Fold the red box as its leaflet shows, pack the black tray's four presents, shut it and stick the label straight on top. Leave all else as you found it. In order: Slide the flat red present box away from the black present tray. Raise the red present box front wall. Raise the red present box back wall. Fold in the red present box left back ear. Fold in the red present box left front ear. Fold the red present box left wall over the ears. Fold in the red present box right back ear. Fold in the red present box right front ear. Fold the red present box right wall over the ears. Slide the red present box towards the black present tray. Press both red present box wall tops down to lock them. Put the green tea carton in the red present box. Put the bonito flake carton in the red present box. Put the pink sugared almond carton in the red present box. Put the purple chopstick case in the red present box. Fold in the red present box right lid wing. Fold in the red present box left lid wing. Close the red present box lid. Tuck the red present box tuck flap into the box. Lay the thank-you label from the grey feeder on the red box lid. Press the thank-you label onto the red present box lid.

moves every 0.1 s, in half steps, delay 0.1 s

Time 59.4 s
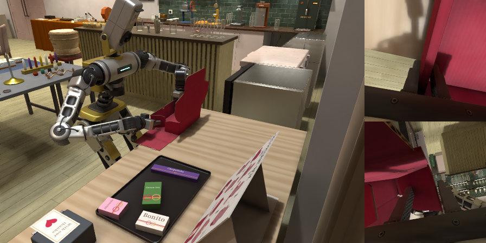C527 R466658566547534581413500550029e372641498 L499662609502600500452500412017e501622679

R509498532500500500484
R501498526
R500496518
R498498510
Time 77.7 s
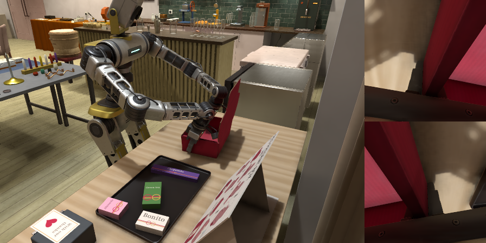C527 R508665504472595511462500408010e459599473 L531666561473596512461501408010e515605619

R496532504 L490536502
R504504498500500502508 L504504498500500502500
R504504498
hold
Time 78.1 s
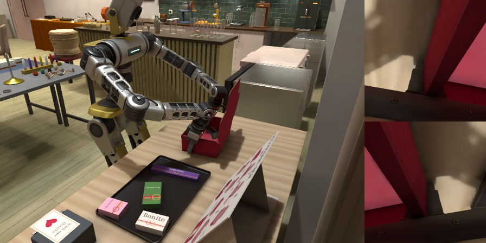C527 R510666504474596510462500408010e458599472 L532666561476596511461500408010e515605620

hold
hold
R496504502502500504500
R496504502502500504516 L496504500502500504516
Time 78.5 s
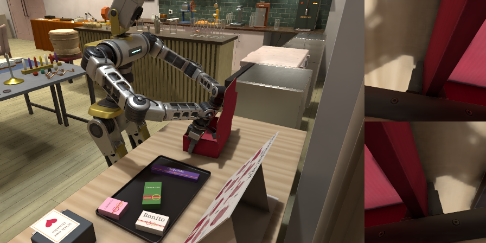C527 R509666504474596510462499408010e458599472 L532666561475596511461501408009e515605620

hold
R496502500 L496502500
R498500500 L496500500
R498494500 L498494500
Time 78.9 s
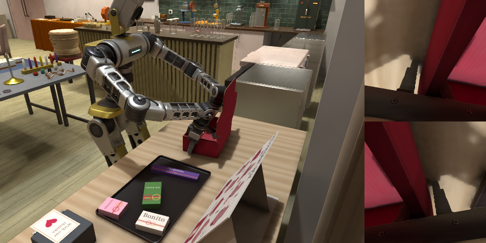C527 R509665504473596511462500408026e458599472 L532665561475596512461501408025e515604619

R504468500498500492500 L504468496496498494500
R514440496491500478500 L514438492489498480500
R528416489483500468500 L528414485489500468500
R540406485477500467500 L542408481491500462500
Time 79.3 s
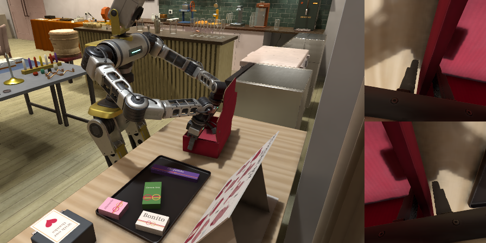C527 R512654503486599505462499408026e456594467 L535654559487599507461501408025e517601623

R538422485476500481500 L543422479503500470500
R530448487474500499474 L534448485518500482474
R522478493476500509500 L520478487522500489500
R514498498480500509500 L512498492518500492500
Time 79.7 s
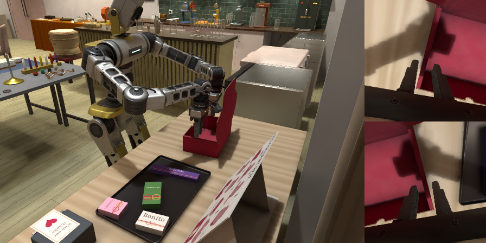C527 R519642500492599487462485409000e462587469 L542642556504599515462515409000e521594617

R506510500 L504510496512500496500
R502514500496500502500 L500514498
R500520500e502502504 L500520500
R500524500e500502502 L500526500
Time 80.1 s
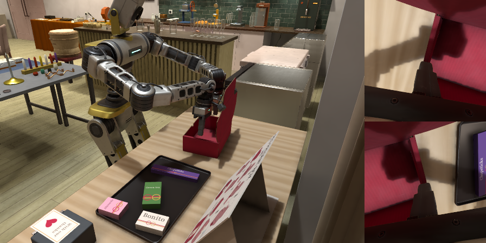C527 R520644500490598482462479410000e464588472 L543644555506598520463521410000e520594614

R500526500 L500526500
R500526500 L500524500
R500526500 L500526500
R498534500 L500534500
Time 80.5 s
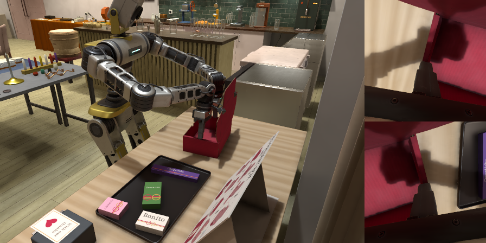C527 R520647500491598481462479410000e464588473 L543647555507598520463521409000e520595613

R498538500 L500538502
R498542498 L500542502
hold
R498540498 L500540502
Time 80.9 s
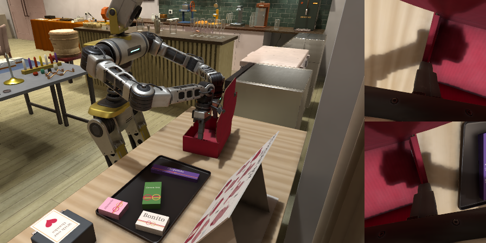C527 R520648500492598480462479410000e464589473 L543648555508598520463521409000e519596613

R498518498 L500518502
R498490498504500504500 L500490502e506488510
R490456496512500500500 L496456510490500508500e513478532
R482428496522500491500 L490428516480500509500e517464554
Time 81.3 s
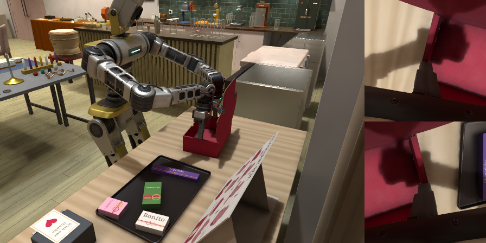C527 R519644500491598484462481409000e463588471 L543644556505598518463519409000e521594616

R484444498 L490444514484500506500e513468544
R494478498508500498500
L502500500
R500502500500500500500
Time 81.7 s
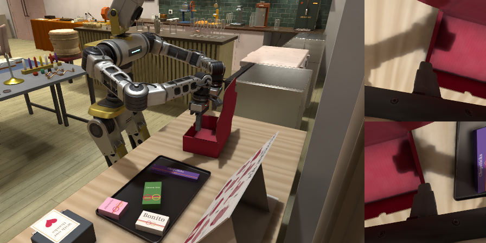C527 R517637499494599492461490408000e459585466 L542637558502599511462511408000e522590621

hold
hold
hold
hold
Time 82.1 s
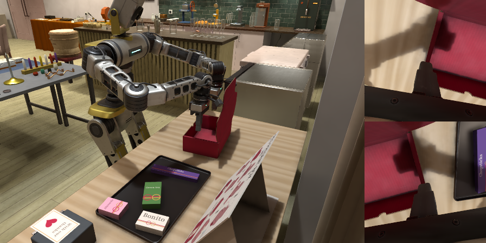C527 R517637500494599491461490408000e459585466 L542637558502599511462511408000e522590621

R502502500 L498502500
hold
R500502500
L500500500498500500500
hold
R492504490500502500540 L502498504494492500510
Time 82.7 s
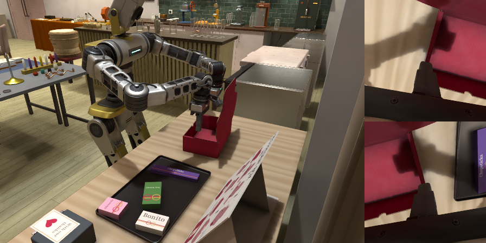C527 R517637500494599491462490408000e460585466 L541637558502599510462510408000e522590622

R471512471500504500540 L504494512484478500500
R453518447502514500540 L507488520474462501515
R444516427502528498540 L509484526466450499500
R442514415502538496536 L511482526462444501510
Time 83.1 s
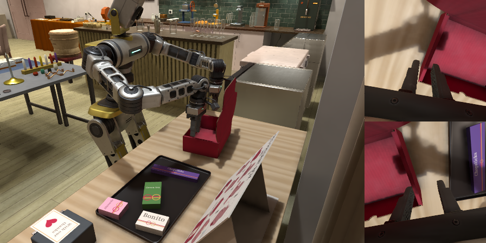C527 R509640489494600493452491413071e449587459 L543635561502600493486494401023e520592633

R442514411502544496500e417494454 L513482528460442503500
R444512409502546498500e417488460 L513482528460442507500
R444512411502546498500e419486466 L513482528458444513500
R444512411502546496500 L513482528458446517500
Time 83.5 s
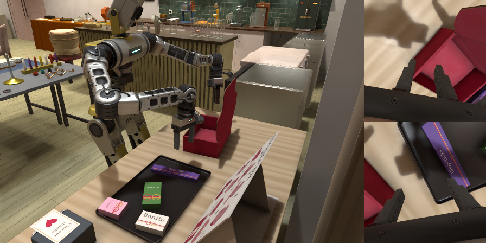C527 R498642473495600496429493430078e432585450 L545631566506595469523469408033e514595650

R444512411504546496500 L513480528458448519500
R446510409504546496500 L513478524457450523500
R446512409502546498500 L510476518457452527500e459494559
R444512411502546498500 L510472514457456531500
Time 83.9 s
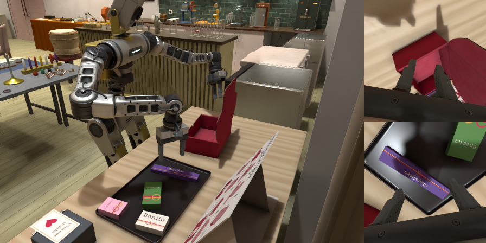C527 R485645451497600500407497462078e416582446 L548626572509580441564450442033e504596664

R446512409502544496500 L510468510457458533500
R450520419502540496500 L512466510457460537500
R460534437502532498500 L512466508457462539500
R473542457500522498500 L512468508457466543500
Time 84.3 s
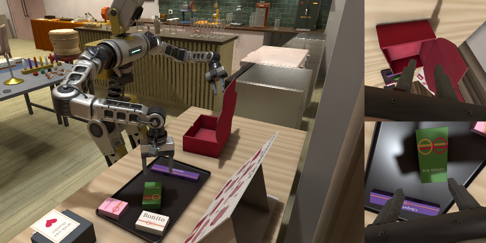C527 R476648436500600502401500488078e406580445 L550619574511563423586456476033e497595672

R485542474500514500500 L510468508455470545500
R494532488500506500500 L510468510457474543500
R498516498 L508472508463478539500
L508478506471484533500
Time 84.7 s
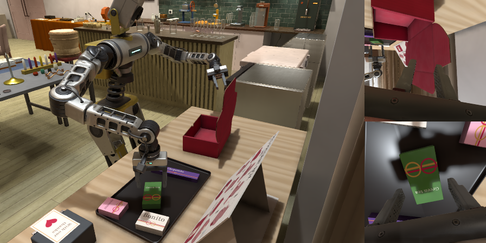C527 R473656431500600503400500497078e406581445 L552613576513540409598483507033e492597675

L506484504477488525500
L504490502484492514500
L502496500494496506500
hold
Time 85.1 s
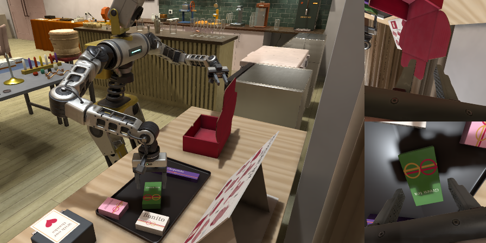C527 R473656431500600502400500497078e405581445 L553609577515528405599501516033e490599676

hold
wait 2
L498500500
R500498500 L498498500
hold
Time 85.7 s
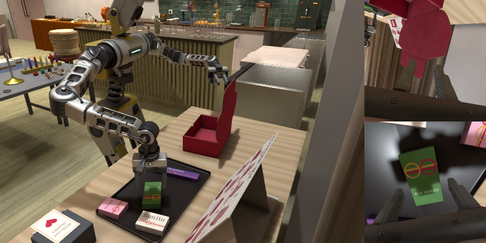C527 R473656431500600502400500497078e405581445 L553609577515528405599500516033e490599676

hold
hold
R500524496
R500546494500500500497
R500548496
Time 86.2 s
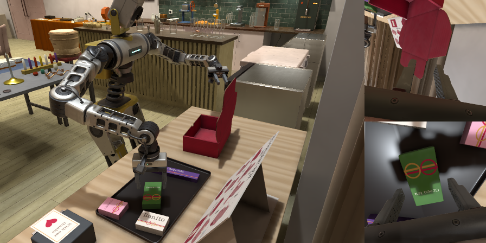C527 R473660430500600502400500497075e407583446 L553609577515528405599500516033e490599676

R500534498500500500497
R500520498
R500512500498500500497
R500506500
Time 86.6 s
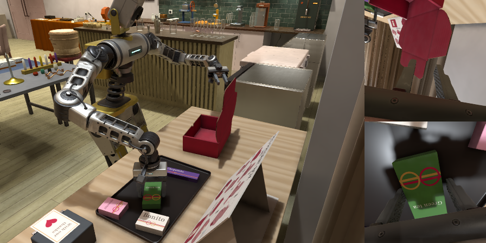C527 R473665430500600502400500497069e408585446 L553609577515528405599500516033e490599676

R500502502500500500497
hold
R500500500500500500497
hold
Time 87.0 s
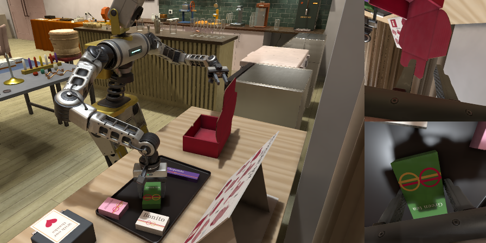C527 R473666430500600502400500497063e408585446 L553609577515528405599500516033e490599676

R500500500500500500497
hold
R500500500500500500497
R502492500500498500500
R504454506500488500497
R510416516500478500497e488464492
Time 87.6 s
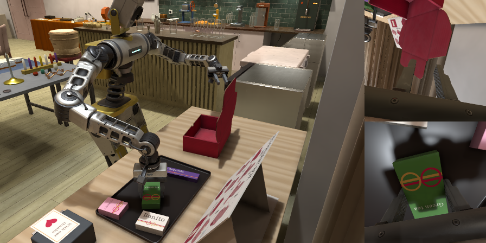C527 R473662430500600502400500493060e407584446 L553609577515528405599500516033e490599676

R523410537500466500497
R538430561500458500500
R550456579502458500497
R556476589500462500500
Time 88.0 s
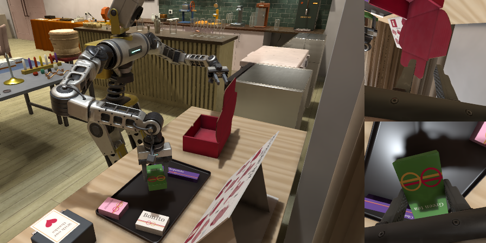C527 R480647442500600502406500466060e410580445 L553609577515528405599500516033e490598676

R558486595500464500500
R558488595500464500500
R558486595502466500500
R558486595502466500500e574512516
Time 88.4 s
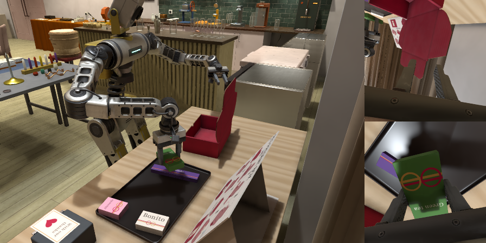C527 R493644462499600502418500443060e422585447 L553609577515528405599500516033e490598676

R560486595500464500500e581508522
R560486595500464500500
R558486595500466500500
R558486593500466500500
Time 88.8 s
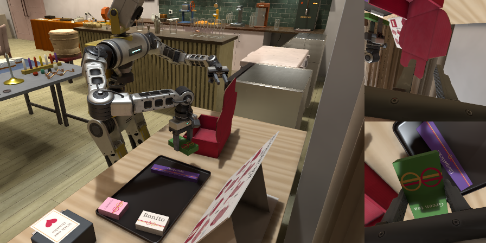C527 R504641480499600502433500426060e440587453 L553609577515528405599500516033e490598676

R558490595500470500500
R556492595500476500500
R556498597500482500500
R556500597500488498500e574498564
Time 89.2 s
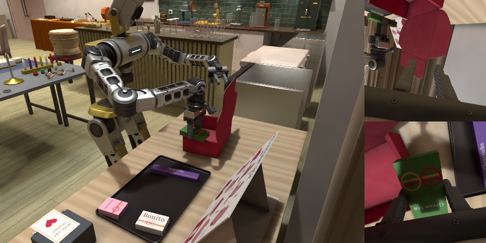C527 R517640503498600501451500413060e457589465 L553609577515528405599500516033e490598676

R554504597502490498500e570496568
R554504597502492500500
R556504597500492500500
R554502595500490498500
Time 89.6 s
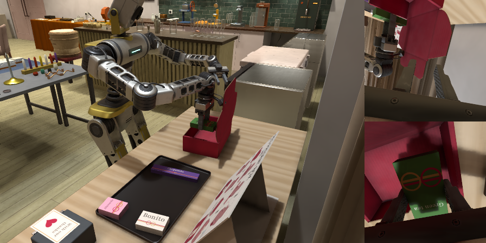C527 R527640521497600501456500410060e471588482 L553609577515528405599500516033e490598676

R548502585500492498500
R540502569500494498500
R523500539
R508500514500498500500
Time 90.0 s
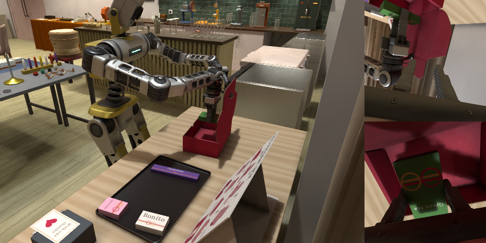C527 R537641538498600501461500408060e478587497 L553609577515528405599500516033e490598676

hold
hold
R500530500
R500562502
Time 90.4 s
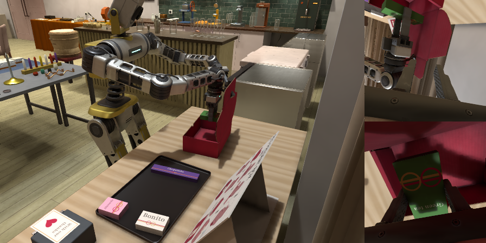C527 R537643538498600501461500408060e478587498 L553609577515528405599500516033e490598676

R500586502
R500592502e493532520
R500584500
R500562500
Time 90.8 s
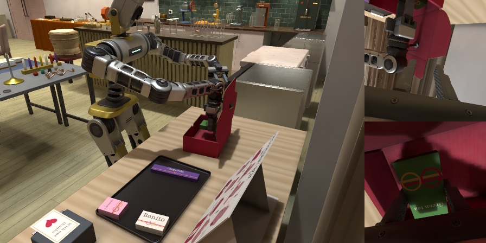C527 R537661539498600501461500408060e477594503 L553609577515528405599500516033e490598676

R500536500
R500514500500500500516
hold
R500500500
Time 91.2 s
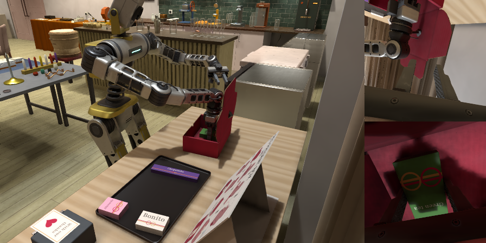C527 R537666539498600501462500408076e476596505 L553609577515528405599500516033e490598676

hold
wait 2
R500468500
R500434500
R500406500
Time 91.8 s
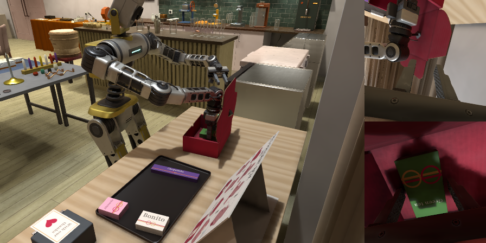C527 R537657539498600501462500408076e477594502 L553609577515528405599500516033e490598676

R496400492500500500500
R485416466e495464444
R472442437500500498500
R460470415500498498500
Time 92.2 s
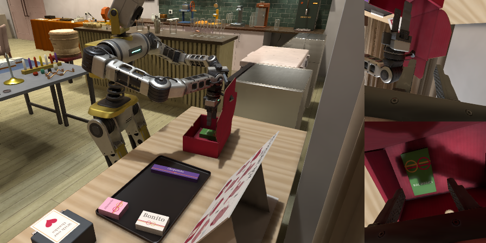C527 R533641530500600501462501408076e475587490 L553609577515528405599500516033e490599676

R454488405500498498500
R453496399
R453496399498500498500
R453496399e436492426
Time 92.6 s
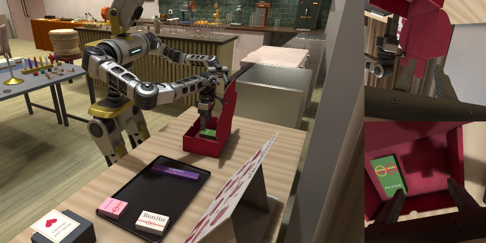C527 R525640511501600500462501407076e464588472 L553609577515528405599500516033e490599676

R453498399498498498500e432490432
R455500399e430490440
R453504401500498498500e429490446
R453504401498498496500
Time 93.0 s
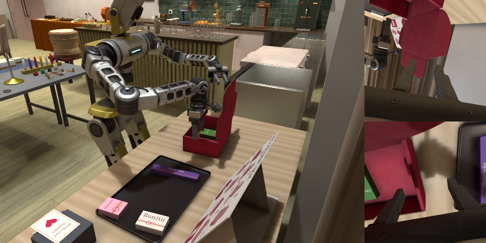C527 R514640487503600500464501407076e449586458 L553609577515528405599500516033e490598676

R455506399498498496500
R455508399498500496500
R455510399498500496500
R455508399498498496500
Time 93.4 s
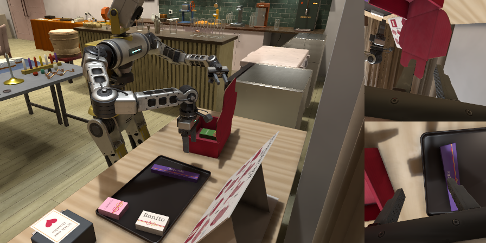C527 R505641468506600498464501407076e432584450 L553609577515528405599500516033e490598676

R455508399498498494500
R455508399498498494500
R453508401498498496500
R455508399498498496500
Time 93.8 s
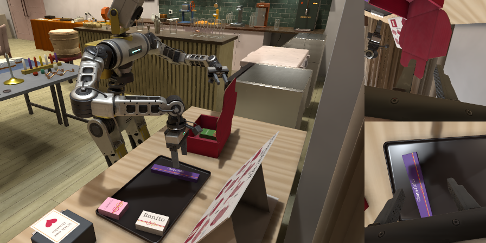C527 R495643444510599497466501406076e419581446 L553609577515528405599500516033e490598676

R455508399498498496500e456480493
R455508399498498494500
R455508399498498494500
R455508401498500496500
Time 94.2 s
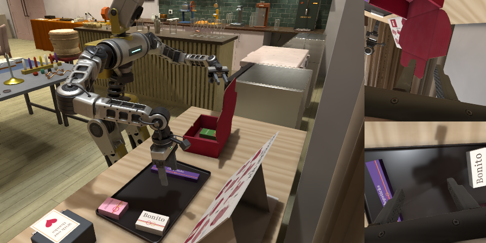C527 R485645422514599496468501405076e410578445 L553609577515528405599500516033e490598676

R455508401496500496500
R455514401496498494500
R458522407
R468542431
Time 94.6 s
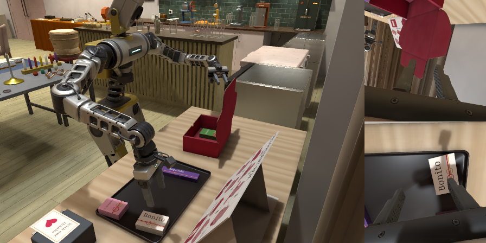C527 R476649402517598495468500405076e409579445 L553609577515528405599500516033e490598676

R483554456
R491540480
R498514494498500498500
hold
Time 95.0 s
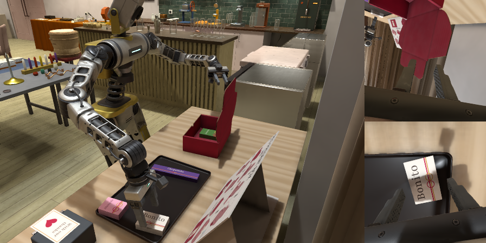C527 R475655398518598494469500405076e412582446 L553609577515528405599500516033e490598676

hold
R502520502
R502538502500498500497
R502542504
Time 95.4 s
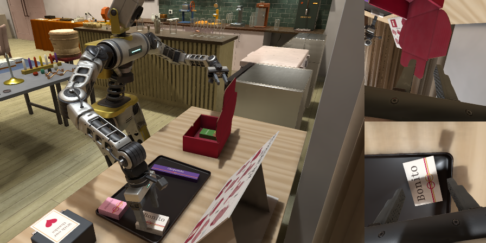C527 R475660398518598494469500405073e413584446 L553609577515528405599500516033e490598676

R500532500500500500497
R502520500
R500510500500500500497
R500506500
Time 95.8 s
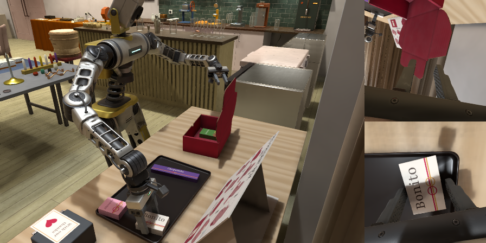C527 R475664398518598494469500405067e415586447 L553609577515528405599500516033e490598676

R500502500500500500497
hold
R500500500500500500497
hold
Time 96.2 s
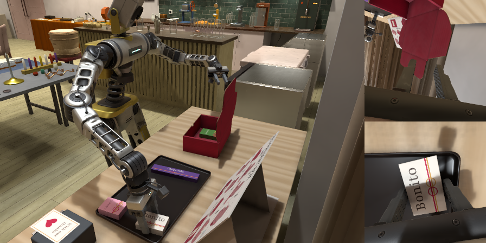C527 R475664398518598494469500405061e415587447 L553609577515528405599500516033e490598676

R500500500500500500497
hold
R500500500500500500497
R500496500
R500478502500500500497
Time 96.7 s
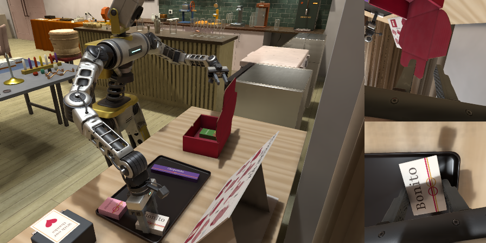C527 R475664398518598494469500405057e415586447 L553609577515528405599500516033e490598676

R502452506500500500497
R506426518500500500497e470460489
R515414536500502500497e468456489
R528434563e474466493
